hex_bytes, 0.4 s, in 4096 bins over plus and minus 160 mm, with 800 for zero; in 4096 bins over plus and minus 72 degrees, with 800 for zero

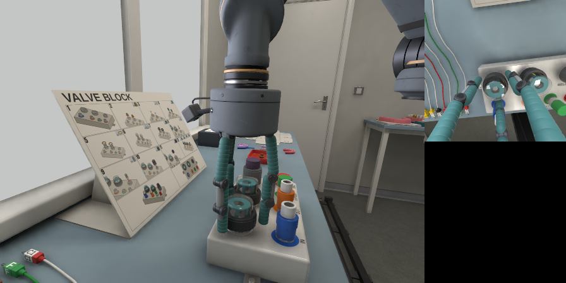R 49 191 314, 1 100 0, -31 0 95, 66. Camera 269, 1 22 97, 100 -3 0

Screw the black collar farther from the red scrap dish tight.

8018007FF8008094207B7
